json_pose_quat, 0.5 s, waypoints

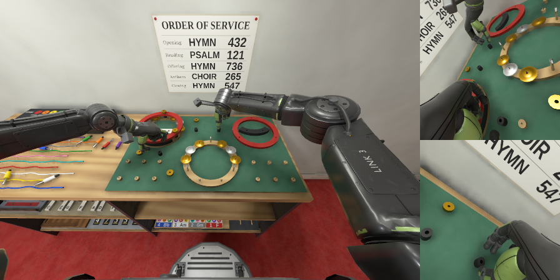R 657 -42 62, 0 1 -100, 100 -8 0, 28, tips 15 25 125, 24 68 125, 6 68 125, -10 40 66, -21 39 59. L 491 227 76, 0 0 -100, -71 70 1, 30, tips 16 -16 107, 16 -79 108, 6 -44 74, -10 -40 66, -21 -39 59. Base. Head 0 46. Camera 104 2 515, 70 0 -72, 0 -100 0
{"right": {"position": [0.657, -0.042, 0.062], "rotation": [0.002, -0.735, -0.678, -0.003], "gripper": 0.028, "thumb": [0.015, 0.025, 0.125], "index": [0.024, 0.068, 0.125], "middle": [0.006, 0.068, 0.125], "ring": [-0.010, 0.040, 0.066], "little": [-0.021, 0.039, 0.059]}, "left": {"position": [0.491, 0.227, 0.076], "rotation": [0.001, 0.385, -0.923, -0.002], "gripper": 0.030, "thumb": [0.016, -0.016, 0.107], "index": [0.016, -0.079, 0.108], "middle": [0.006, -0.044, 0.074], "ring": [-0.010, -0.040, 0.066], "little": [-0.021, -0.039, 0.059]}, "base": [0.000, 0.000, 0.000], "head": [0.001, 0.799]}

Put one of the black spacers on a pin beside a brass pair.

{"right": {"position": [0.657, -0.043, 0.062], "thumb": [0.015, 0.025, 0.124], "index": [0.023, 0.068, 0.125], "ring": [-0.010, 0.041, 0.065], "little": [-0.021, 0.039, 0.060]}, "left": {"position": [0.491, 0.226, 0.076], "gripper": 0.043, "thumb": [0.018, -0.007, 0.119], "index": [0.017, -0.091, 0.121], "middle": [0.005, -0.050, 0.097]}}
